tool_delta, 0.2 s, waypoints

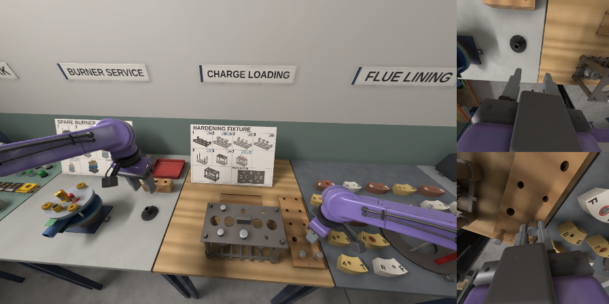R 302 570 231, 0 100 0, 83 0 56, 23. L -283 417 325, 0 100 0, 98 0 -19, 47. Base. Camera 1483, 0 63 78, 100 0 0

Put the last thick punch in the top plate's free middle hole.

R500500490500500500478 B500500500
